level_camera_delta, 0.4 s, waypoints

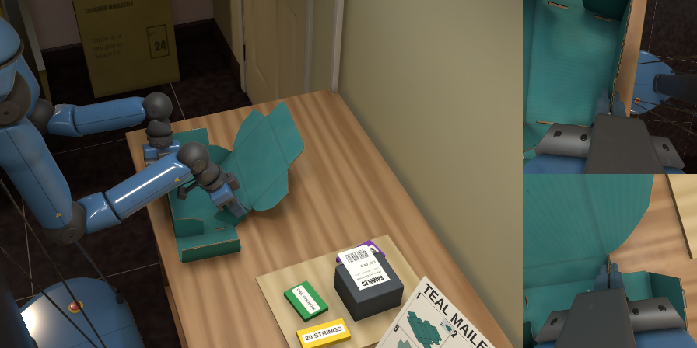R -80 1269 1209, 43 90 10, 26 -1 -97, 7. L -277 1287 1312, 3 94 -35, -97 -7 -25, 7. Base. Camera 1331, -1 69 73, 100 2 0

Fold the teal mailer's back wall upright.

R470509493508500475498 L503502499500498500493
